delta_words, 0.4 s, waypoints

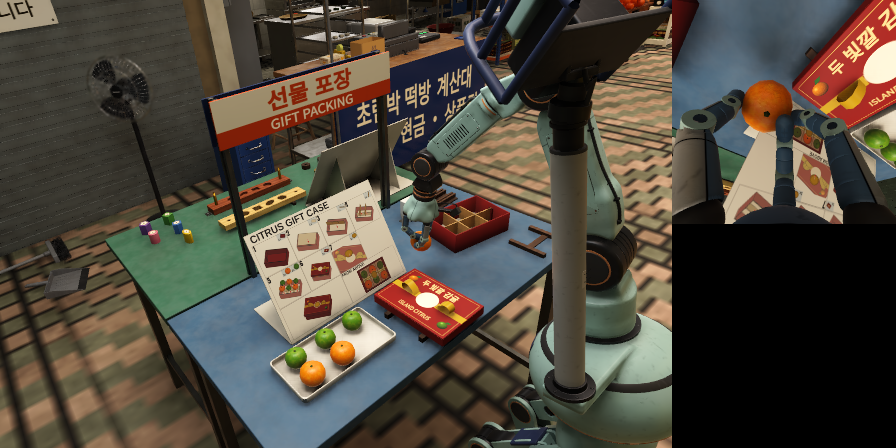R 157 744 1108, -13 99 10, -68 -2 -74, 39, tips 0 -57 150, 10 9 147, 11 -5 126. Base. Camera 877, -5 52 85, 100 9 0

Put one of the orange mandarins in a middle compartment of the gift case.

R right 86 up 3 away 125 tipnear 4 ccw 7 tipright 7 close 15t500512500i497493497m496498503 B500500500
